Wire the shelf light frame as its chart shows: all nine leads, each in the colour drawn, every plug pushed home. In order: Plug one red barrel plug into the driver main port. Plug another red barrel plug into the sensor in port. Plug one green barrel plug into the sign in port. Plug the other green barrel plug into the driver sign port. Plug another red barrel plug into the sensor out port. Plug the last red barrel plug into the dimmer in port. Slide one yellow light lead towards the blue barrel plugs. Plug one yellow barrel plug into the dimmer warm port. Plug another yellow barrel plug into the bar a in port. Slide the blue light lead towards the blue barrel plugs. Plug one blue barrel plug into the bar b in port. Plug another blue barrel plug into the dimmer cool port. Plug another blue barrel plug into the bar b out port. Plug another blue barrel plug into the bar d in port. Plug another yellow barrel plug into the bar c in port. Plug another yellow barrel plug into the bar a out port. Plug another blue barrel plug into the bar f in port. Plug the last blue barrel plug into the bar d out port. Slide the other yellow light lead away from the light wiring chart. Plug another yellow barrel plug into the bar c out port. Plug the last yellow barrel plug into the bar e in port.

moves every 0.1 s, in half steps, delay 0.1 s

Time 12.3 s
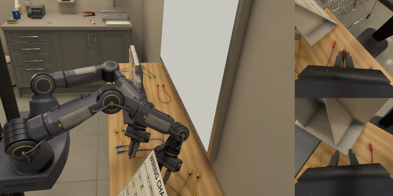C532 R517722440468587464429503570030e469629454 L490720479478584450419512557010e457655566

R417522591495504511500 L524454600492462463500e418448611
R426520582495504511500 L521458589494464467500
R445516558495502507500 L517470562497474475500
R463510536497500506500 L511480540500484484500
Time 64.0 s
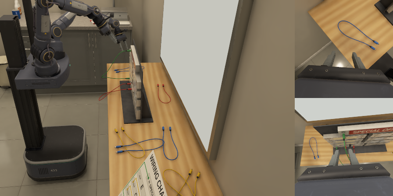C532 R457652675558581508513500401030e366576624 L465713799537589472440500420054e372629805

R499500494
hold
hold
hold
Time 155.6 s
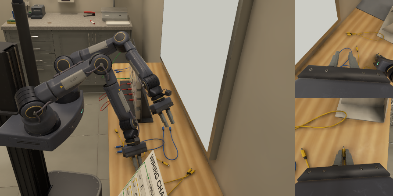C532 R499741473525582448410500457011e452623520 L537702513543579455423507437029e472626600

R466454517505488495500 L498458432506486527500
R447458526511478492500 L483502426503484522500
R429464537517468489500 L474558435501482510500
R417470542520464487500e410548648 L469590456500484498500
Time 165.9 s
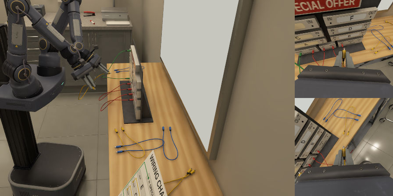C532 R433685574552583481435524428011e353576573 L448685621576564490482507402010e391586674

R550558537488464504500 L521536547504484512500
R564576549486454504500 L527548561504478516500
R566580553486450504500e578578648 L528552569505476518500
R564578551486450502500e567594644 L526552569503476520500
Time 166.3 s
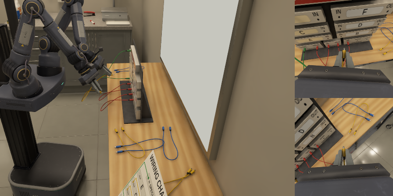C532 R443697581554583488454517413011e367583590 L453692630571571500492508401010e395588675

R566576551484448498500 L529550564503478518500
R574582554483444496500 L535550560502480516500
R574578550485450496500 L541546547502486512500
R569568541489462495500e552594537 L545540532501490508500
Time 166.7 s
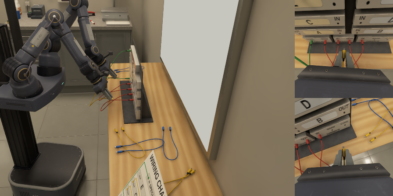C532 R457715593556583499490506401011e381605617 L460703645560579512507510401010e401593676

R565556529493474497500e550578513 L545530518
R565546519498486498500e549558491 L540520508
R556532510500494498500 L531514504
R543518504 L525510503
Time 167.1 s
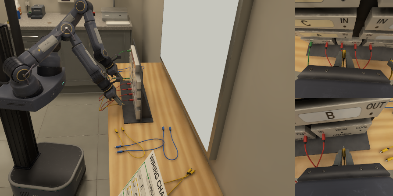C532 R472728600556582506511500401011e392622620 L469711650556581515511510401010e408599676

R531506504 L520504501
R527502502 L518500501
R516500500 L512498500
R506498499
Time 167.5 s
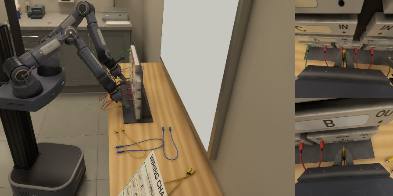C532 R480731601557582506511500401011e397625616 L475712650556581515511510401010e410601676

hold
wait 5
R498498498
hold
hold
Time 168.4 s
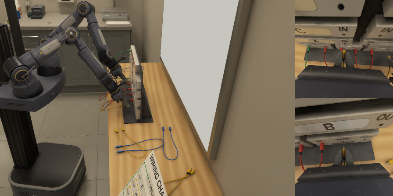C532 R481731601557582506511500401011e398625615 L475712650556581515511510401010e410601676

hold
R506498501500498502500 L506498501
R514496502 L514498502
R518498501500498500500 L516500502500498502500
R514498500 L514500502
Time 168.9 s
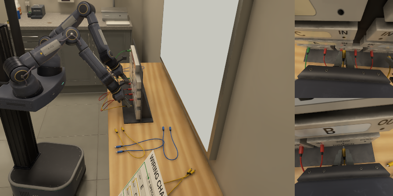C532 R483731601556582507512500401011e399624613 L478712651556581515511510401010e411602676

R512498500 L514498500500500500500
R512496500 L514498500
R512498500 L515496504
R516496502 L516496502
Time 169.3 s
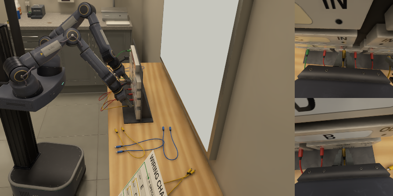C532 R486731601556583507513500401011e401626612 L480712651555582515512510401010e412603676

R518496501 L519494503
R520494501 L521494503
R520494501 L523494503
R518494501 L518494501
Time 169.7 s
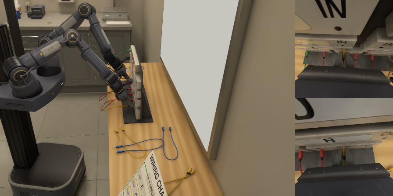C532 R488731601555583507513500401011e401628613 L482712651554583515512510401011e413604676

hold
hold
R508496501500500498500 L510494503499500496500
R502496500 L504496501500500498500
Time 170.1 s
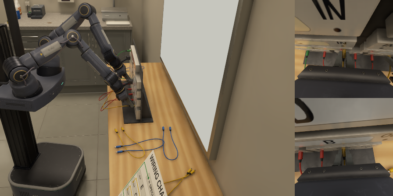C532 R488731601555583507513500401011e401628613 L482712651554583515512511401010e413604676

R498496500500500498500 L498498502
R494498499 L494498501500500500500
R494498499500500500500 L494498501
hold
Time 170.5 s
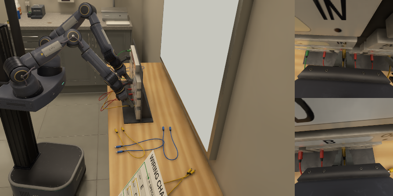C532 R488731601555583507513500401011e401627613 L482712651553583515511510401010e412604676

hold
R494498499500500500519 L494498501502500500519
hold
hold
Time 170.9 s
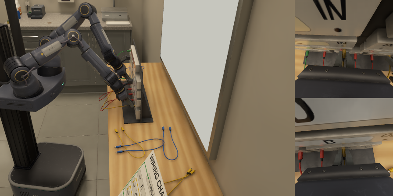C532 R488731601555583507513500401011e401627613 L482712651554583515511510401010e412604676

hold
hold
hold
R496498499 L498498498
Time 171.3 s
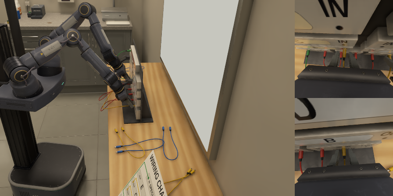C532 R487731601555583507513500401030e401627613 L481712651554583515511511401029e412603676

R486492498 L483490496
R475484496 L467480493
R467478495 L456472490498500500500
R463476495e482470503 L452466491
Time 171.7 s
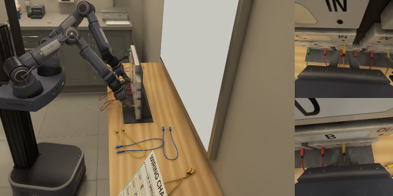C532 R484729601555583507513500401030e399624613 L477710650554583515511511401029e410601676

R455468494 L438452489496498499500
R447460494 L421440485494500499500
R442456492 L411446483
R443456494 L408460481498500500500
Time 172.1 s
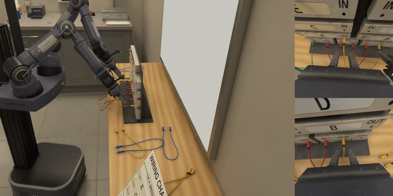C532 R474722600555583507513500401030e394615613 L463699648554583512511507401029e400592679

R455466494e466466505 L427476484
R471480496 L450488491
R486492498 L475496496
hold
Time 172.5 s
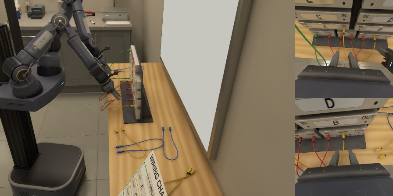C532 R466715599555583507513500401030e387607613 L449695645554583512511506401029e391586681

hold
hold
R498498498 B501499500
B503494500
B507487500
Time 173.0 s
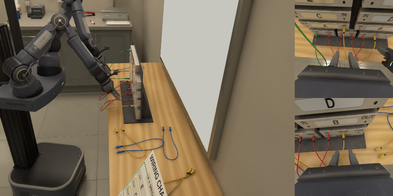C532 R466715599555583507513500401030e386607613 L449695645554583512512506401029e391586680

B512479500
B516473500
B520466500
B523460500
